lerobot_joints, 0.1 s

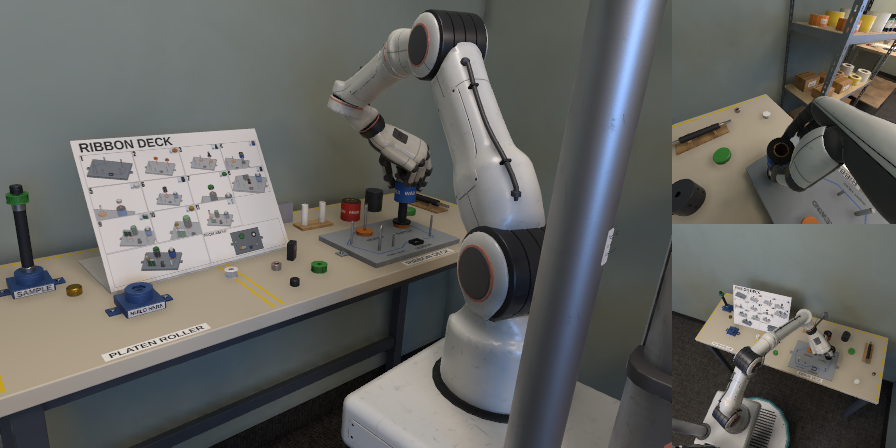R joints 25 33 79 -74 92 122, 582 -448 135, 24 -41 -88, -86 -51 0, 30, tips 21 31 177, 22 101 178, 9 64 89, -15 61 80, -31 59 73. Torso joints 428. Base. Camera -204 604 450, 67 -67 -32, -70 -71 5
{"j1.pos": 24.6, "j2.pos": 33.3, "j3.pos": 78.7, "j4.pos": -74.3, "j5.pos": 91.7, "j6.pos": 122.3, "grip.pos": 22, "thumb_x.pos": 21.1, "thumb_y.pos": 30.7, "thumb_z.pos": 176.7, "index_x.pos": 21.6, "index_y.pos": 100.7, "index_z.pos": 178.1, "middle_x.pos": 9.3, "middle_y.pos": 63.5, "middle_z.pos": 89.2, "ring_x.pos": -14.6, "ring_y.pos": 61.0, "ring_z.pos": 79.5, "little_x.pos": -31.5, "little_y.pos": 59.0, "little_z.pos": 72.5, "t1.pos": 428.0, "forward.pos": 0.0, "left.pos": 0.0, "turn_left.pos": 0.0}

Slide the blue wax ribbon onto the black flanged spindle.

{"j1.pos": 24.3, "j2.pos": 33.6, "j3.pos": 78.3, "j4.pos": -74.4, "j5.pos": 92.1, "j6.pos": 122.3, "grip.pos": 11, "thumb_x.pos": 23.0, "thumb_y.pos": 54.7, "thumb_z.pos": 171.6, "index_x.pos": 24.6, "index_y.pos": 78.5, "index_z.pos": 173.1, "middle_x.pos": 9.3, "middle_y.pos": 62.8, "middle_z.pos": 89.6, "ring_x.pos": -14.0, "ring_y.pos": 60.7, "ring_z.pos": 79.0, "little_x.pos": -30.4, "little_y.pos": 59.1, "little_z.pos": 72.9, "t1.pos": 428.0, "forward.pos": 0.0, "left.pos": -0.1, "turn_left.pos": 0.0}
